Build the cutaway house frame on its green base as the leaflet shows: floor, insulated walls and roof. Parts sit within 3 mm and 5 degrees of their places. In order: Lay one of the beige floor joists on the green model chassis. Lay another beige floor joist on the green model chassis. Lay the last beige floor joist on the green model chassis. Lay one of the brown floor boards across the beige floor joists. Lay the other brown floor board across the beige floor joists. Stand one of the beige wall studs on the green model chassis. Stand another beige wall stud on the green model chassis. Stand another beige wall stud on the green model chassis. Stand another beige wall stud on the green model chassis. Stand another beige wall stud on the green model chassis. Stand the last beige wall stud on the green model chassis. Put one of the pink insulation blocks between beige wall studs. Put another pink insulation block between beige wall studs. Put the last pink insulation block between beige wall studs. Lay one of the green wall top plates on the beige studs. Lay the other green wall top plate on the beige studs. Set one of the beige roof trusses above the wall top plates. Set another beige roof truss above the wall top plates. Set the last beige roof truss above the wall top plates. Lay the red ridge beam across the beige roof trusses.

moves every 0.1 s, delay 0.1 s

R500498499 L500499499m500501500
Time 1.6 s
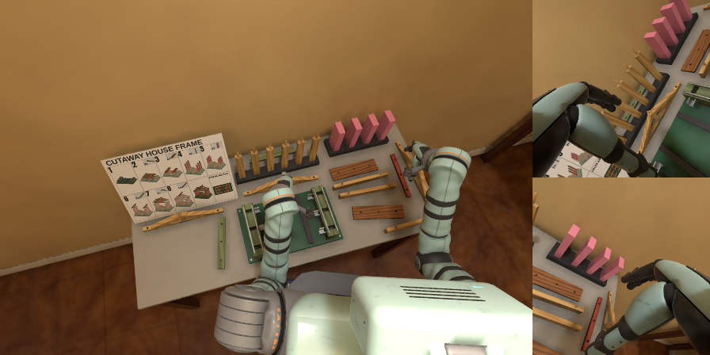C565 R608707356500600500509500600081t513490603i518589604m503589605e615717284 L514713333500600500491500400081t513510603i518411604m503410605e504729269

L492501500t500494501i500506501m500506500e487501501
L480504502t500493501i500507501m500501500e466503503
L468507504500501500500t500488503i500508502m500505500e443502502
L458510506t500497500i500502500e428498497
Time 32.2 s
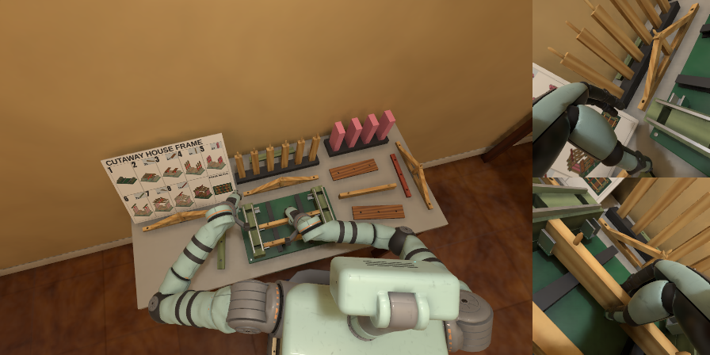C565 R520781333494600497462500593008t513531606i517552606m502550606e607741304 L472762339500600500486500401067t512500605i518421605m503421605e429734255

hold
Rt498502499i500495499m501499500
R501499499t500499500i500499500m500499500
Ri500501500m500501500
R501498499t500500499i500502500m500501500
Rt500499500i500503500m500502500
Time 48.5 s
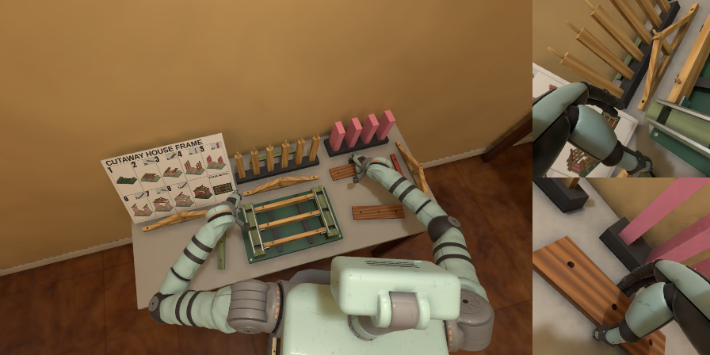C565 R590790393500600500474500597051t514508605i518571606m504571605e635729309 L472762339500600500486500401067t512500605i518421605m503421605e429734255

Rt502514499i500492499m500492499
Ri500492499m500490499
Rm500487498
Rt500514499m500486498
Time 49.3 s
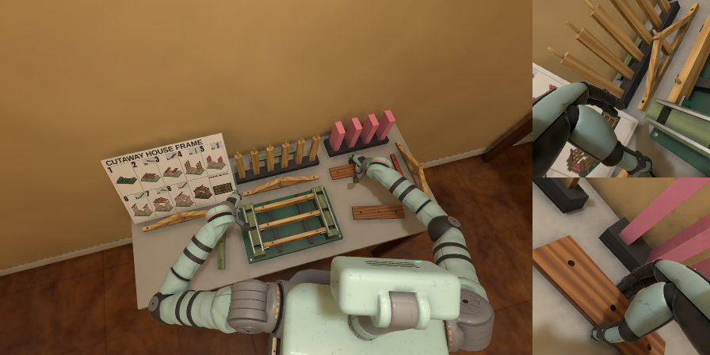C565 R590790393500600500474500597049t516507605i518569605m503567605e635729309 L472762339500600500486500401067t512500605i518421605m503421605e429734255

R500486499500497500500
R500472499500492500500
R501464498500487500500e515481505
R500460497500484500500
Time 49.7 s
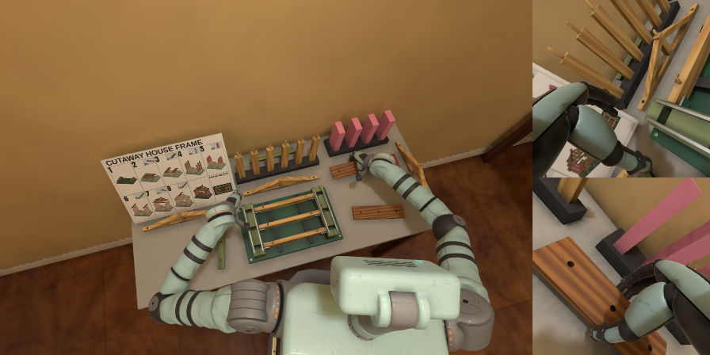C565 R590780393500600500464500593049t516506605i518568605m503567605e639724310 L472762339500600500486500401067t512500605i518421605m503421605e429734255

R496463494499482500500
R491469490499481501500
R487474486500481501500
R486477483500481500500
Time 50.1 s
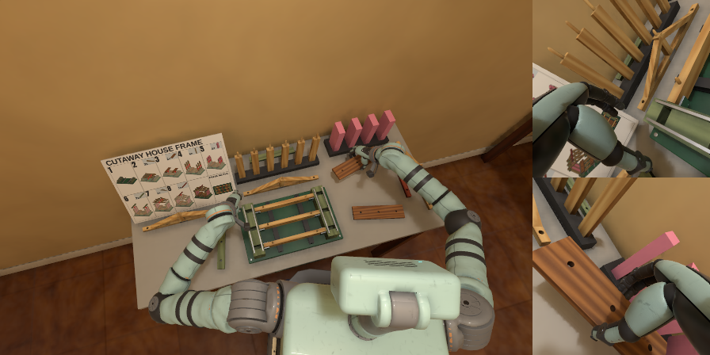C565 R586767389500600500439500579049t516506605i518568605m503567605e644718311 L472762339500600500486500401067t512500605i518421605m503421605e429734255

R483482480499481500500
R480487477499481501500
R476491473500481501500
R473495470500481500500
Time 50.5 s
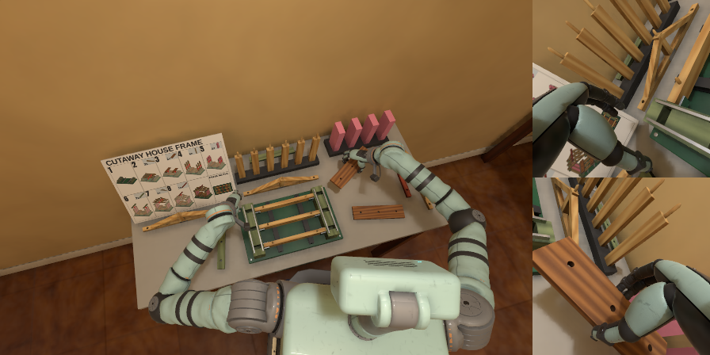C565 R578761379500600501419500558049t516506605i518568605m503567605e645717311 L472762339500600500486500401067t512500605i518421605m503421605e429734255

R472497469499481500500
R472498469499481500500
R472499468499481500500
R471499468499481501500
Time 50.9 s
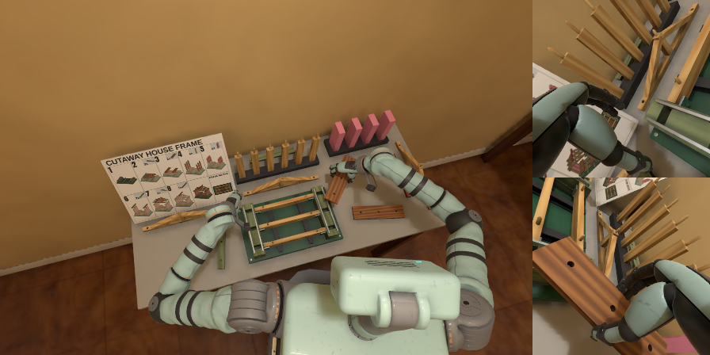C565 R565761366501600500406501533049t516506605i518568605m503567605e642718312 L472762339500600500486500401067t512500605i518421605m503421605e429734255

R471498468499481501500
R471498468499481500500
R472499469500481500500
R472500469500481501500
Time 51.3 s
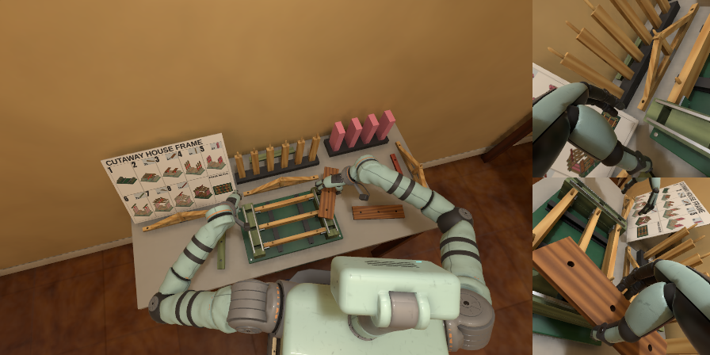C565 R552761352501600500400501504049t516506605i518568605m503567605e636720314 L472762339500600500486500401067t512500605i518421605m503421605e429734255

R473500469499481500500
R475501471499482500500
R482507479500486500500
R490512487500491500500
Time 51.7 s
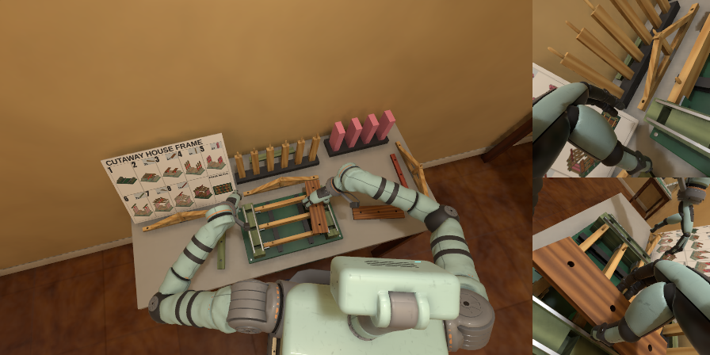C565 R542762341501600500402500480049t516506605i518568605m503567605e630721315 L472762339500600500486500401067t512500605i518421605m503421605e429734255

R496508493
R499501497500499501500
hold
R501498499
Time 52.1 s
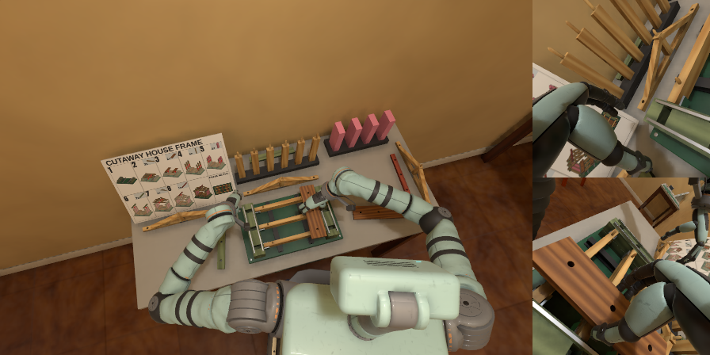C565 R540766339500600500403500474049t516506605i518568605m503567605e627724315 L472762339500600500486500401067t512500605i518421605m503421605e429734255

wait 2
R500500500499496499500
R499502500498492498500
R499502500499494499500
R500501499
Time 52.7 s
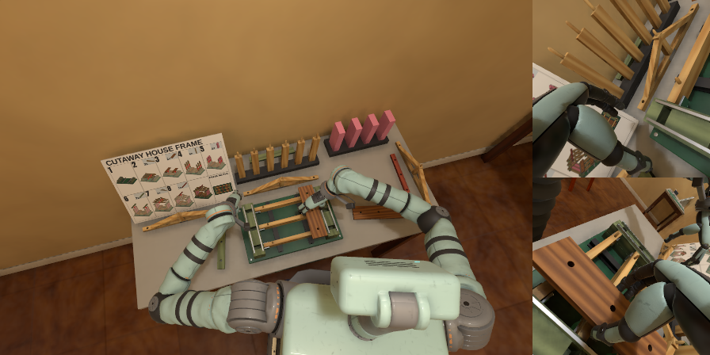C565 R540767339502600498406501467049t516506605i518568605m503567605e624723316 L472762339500600500486500401067t512500605i518421605m503421605e429734255

R501500499
hold
hold
hold
R501501499
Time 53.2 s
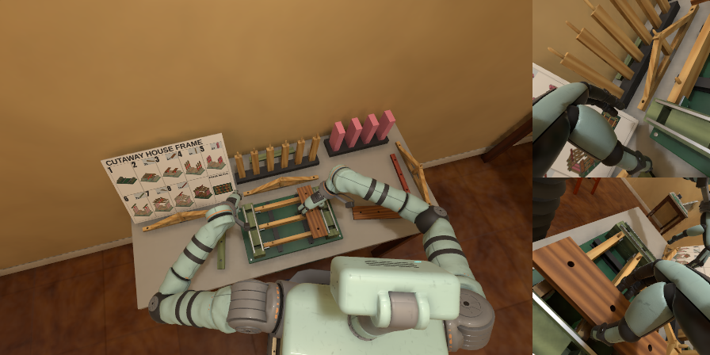C565 R540767339502600498406501467049t516506605i518568605m503567605e624723315 L472762339500600500486500401067t512500605i518421605m503421605e429734255

R501503499
R501504498
R501504498
R501504499
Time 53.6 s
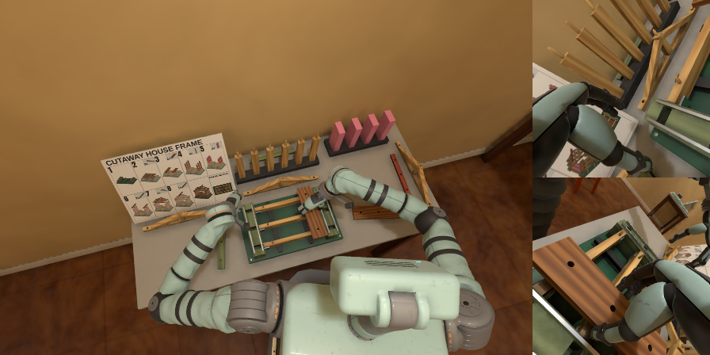C565 R540769339502600498406501467049t516506605i518568605m503567605e624724315 L472762339500600500486500401067t512500605i518421605m503421605e429734255

R501504499
R501504499
R501504499
hold
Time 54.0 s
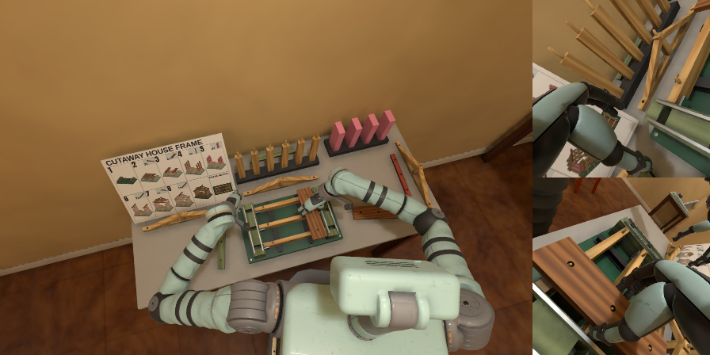C565 R540771339502600498406501467049t516506605i518568605m503567605e623726314 L472762339500600500486500401067t512500605i518421605m503421605e429734255

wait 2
R501499499t499508500i500498500m500501500
R501500499t500501500i500499500m500499500
R501499499t500499500i500501500m500501500
R501498499t500498500i500501500
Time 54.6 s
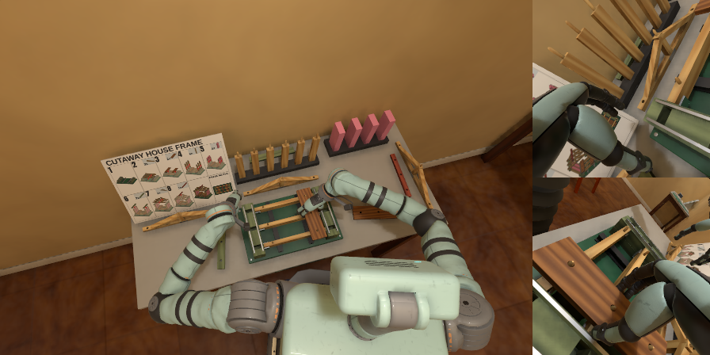C565 R540773339502600498406501467050t516506605i518570605m503569605e623726314 L472762339500600500486500401067t512500605i518421605m503421605e429734255

Rt500497500i500502500m500501500
R502496499t500496500i500503500m500502500
R504485499500501500500t500494500i500503500m500503500
R510475500501502500500t500494500
